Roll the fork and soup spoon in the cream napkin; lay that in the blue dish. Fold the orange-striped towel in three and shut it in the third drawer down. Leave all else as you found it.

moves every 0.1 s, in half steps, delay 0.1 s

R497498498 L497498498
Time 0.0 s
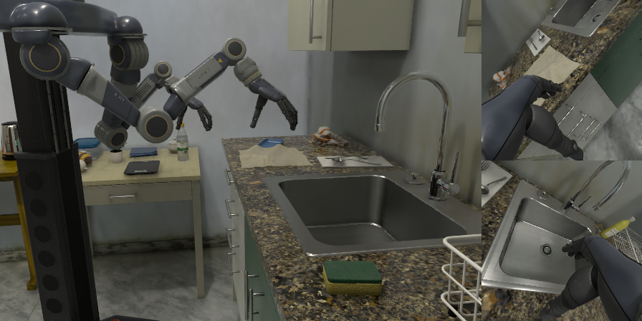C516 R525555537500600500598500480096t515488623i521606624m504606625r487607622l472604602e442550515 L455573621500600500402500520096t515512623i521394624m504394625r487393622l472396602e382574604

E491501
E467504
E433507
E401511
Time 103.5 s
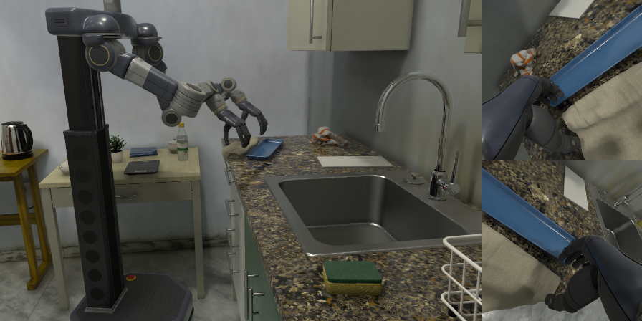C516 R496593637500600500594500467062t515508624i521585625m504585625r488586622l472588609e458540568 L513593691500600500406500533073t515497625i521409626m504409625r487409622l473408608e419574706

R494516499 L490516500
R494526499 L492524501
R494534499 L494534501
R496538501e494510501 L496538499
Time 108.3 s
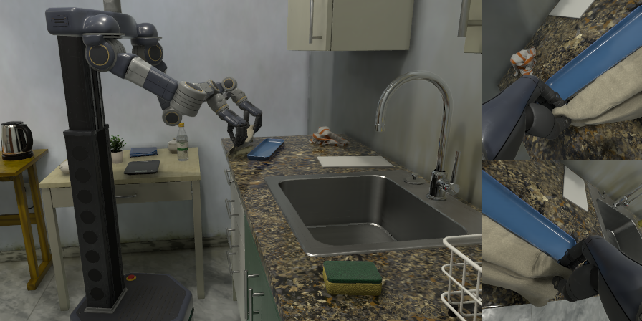C516 R499590636500600500595500467001t516538623i521554625m504553625r487549621l472551609e459538567 L515590690500600500406500533000t516461624i523449626m504453625r487453622l473451609e423571709

R532474487 L534476486
R528480487 L532482487
R515488492 L517488491
hold
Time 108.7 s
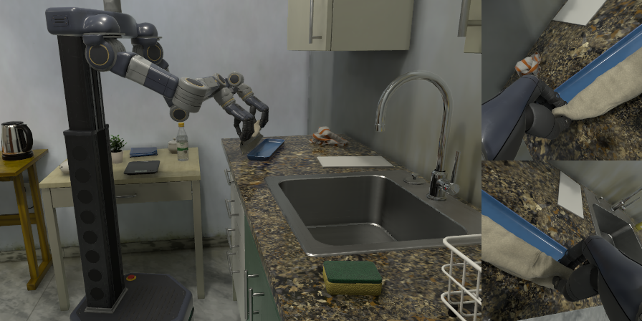C516 R505585633500600500594500467001t516538623i521554625m504553625r487549621l472551609e460535566 L522586688500600500406500533000t516461624i523448626m504453625r487453622l473451609e430568712

hold
hold
hold
hold
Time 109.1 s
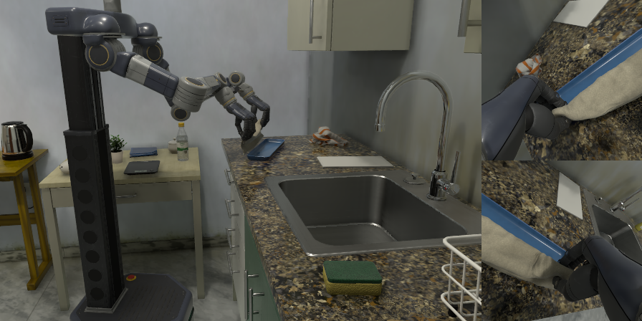C516 R505585633500600500594500467001t516538623i521554625m504553625r487549621l472551609e460535566 L522585688500600500405500533000t516461624i523448626m504453625r487453622l473451609e430568711

L498502500
hold
hold
hold
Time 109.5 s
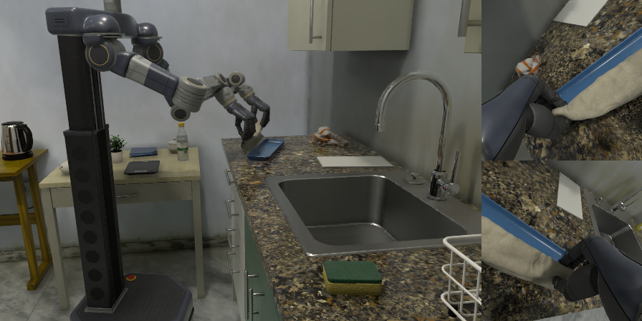C516 R505585633500600500594500467001t516538623i521554625m504553625r487549621l472551609e460535566 L522586688500600500406500533000t516461624i523448626m504453625r487453622l473451609e430568711

hold
hold
R521494493499500496500 L523490490499500496500
R546488486499500492500 L548484482497500492500
R556490481498500490500e508482497 L558484481496500490500
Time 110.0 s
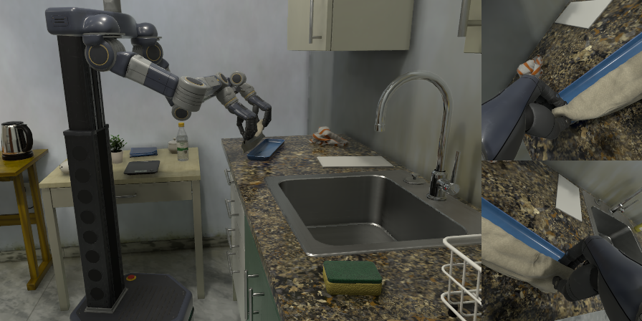C516 R510584632502600499594497467001t516538623i521554625m504553625r487549621l472551609e461534565 L528584686502600499406503533000t516461624i523448626m504453625r487453622l473451609e434566712

R554496481496500488500 L558492481496500487500
R550504482495500483500 L554502481495500483500
R544516483494500477500 L544514483495500479500
R528530487493500479500t500505499i499496499m500498500 L528526487495500479500
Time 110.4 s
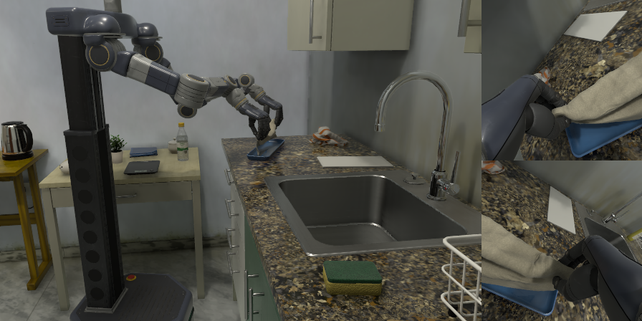C516 R523585628515599495593485468001t516538623i521554625m504553625r487549621l472551609e461533565 L540585682514599495407515533000t516461624i523448626m504453625r487453622l473451609e438565710

R513536494495500485500t500507498i499495498m500498499 L511536494495500485500
R496538499t500505499i500496499e495514507 L496538499497500492500
R484534503500500500500t500504499m500498499r500499500l501499500 L486534502
R479528505501500508500 L479528505503500506500
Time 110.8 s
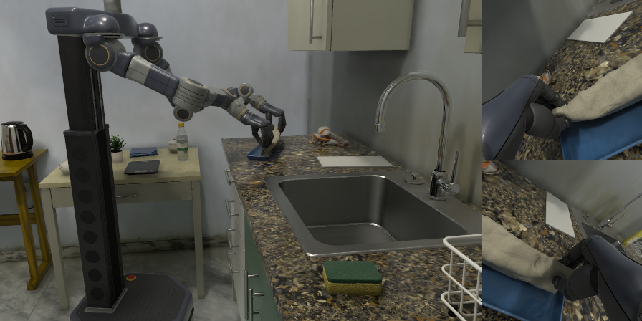C516 R524594628521598493592478468000t516538623i521554625m504553625r487549621l472551609e460536567 L541593682521598493408522532000t516461624i523449626m504453625r487453622l473451609e433568707

R477522508504500512500 L475522506504500512500
R475520508506500513500 L474520504504500514500
R475518506506500513500 L476518504504500514500
R484510503 L484510503504500510500
